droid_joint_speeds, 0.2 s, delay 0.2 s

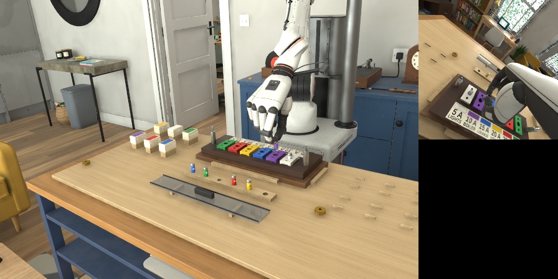R joints -21 -18 135 -37 33 33, 497 135 940, 4 0 -100, 100 1 4, 0, tips 23 52 154, 26 79 157, 9 64 89, -14 61 80, -31 59 72. Torso joints 407. Base. Camera 1372 619 1358, -71 -60 -37, -62 78 -7

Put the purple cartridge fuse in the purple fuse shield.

[0.00, 0.00, 0.01, 0.00, -0.01, 0.00, 1.00, 0.000, 0.000, 0.000, 0.000, 0.000, 0.000, 0.000, 0.000, 0.000, 0.000, 0.000, 0.000, 0.000, 0.000, 0.000, 0.000, 0.000, 0.000, 0.00]
